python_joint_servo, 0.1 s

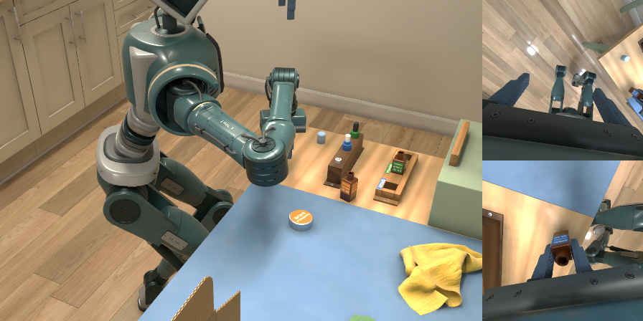R joints 88 67 -78 141 -83 97 -11, 288 -225 855, 1 -1 -100, -100 7 -1, 30. L joints 151 37 -117 97 -43 99 -128, 377 177 1100, 0 0 -100, 0 -100 0, 110. Torso joints 250. Base. Camera -10 -1495 1687, 12 83 -55, 99 -15 0
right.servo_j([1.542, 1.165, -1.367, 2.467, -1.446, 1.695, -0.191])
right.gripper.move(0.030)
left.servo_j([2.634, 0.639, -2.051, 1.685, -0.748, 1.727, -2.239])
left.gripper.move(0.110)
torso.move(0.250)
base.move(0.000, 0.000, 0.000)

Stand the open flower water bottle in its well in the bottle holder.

right.servo_j([1.651, 1.150, -1.327, 2.423, -1.314, 1.757, -0.147])
right.gripper.move(0.000)
